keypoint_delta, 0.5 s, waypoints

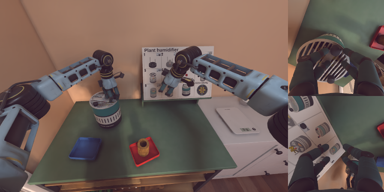R 109 337 484, -20 88 44, -39 34 -86, 32, tips 19 -24 131, 19 24 131, -19 24 131, -19 -24 131. L -180 407 493, 0 100 0, 61 0 -79, 33, tips 19 24 131, 19 -25 131, -19 -22 130, -19 22 130. Base. Head 16 39. Camera 1423, 0 63 78, 100 0 0

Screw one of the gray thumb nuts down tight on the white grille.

R501500500499500500499500500i500500500m500499500r500500500 L520500496514500558486500442t500500500i500502500m500499500r500501500 B500500500
